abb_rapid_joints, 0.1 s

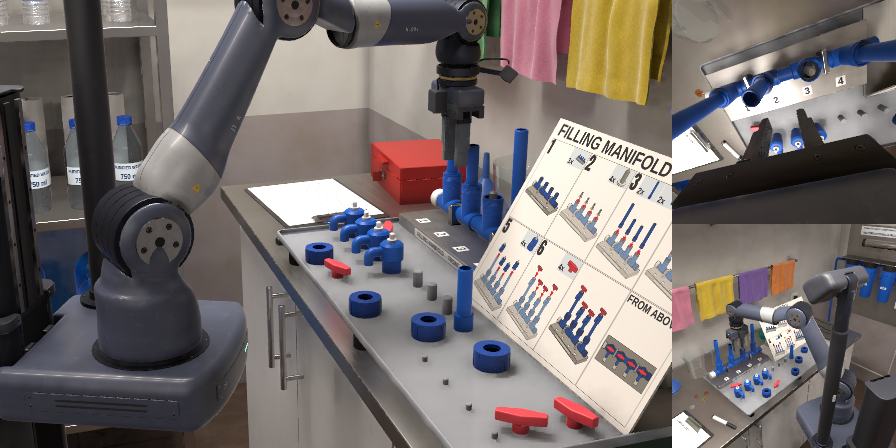R joints -41 42 50 0 88 16, 480 365 211, 0 0 -100, 42 -91 0, 38. Torso joints 532. Base. Camera 473 -1126 580, -12 94 -31, 99 13 -1
MoveAbsJ [-40.8,41.8,50.5,0.3,87.7,15.8], vmax, fine, tool0;
g_MoveTo 38.1;
Set_torso [532.1];
Set_base [0.0,0.0,0.0];

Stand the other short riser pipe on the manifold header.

MoveAbsJ [-37.4,35.5,61.3,0.3,83.4,12.5], vmax, fine, tool0;
Set_base [0.1,0.0,0.0];
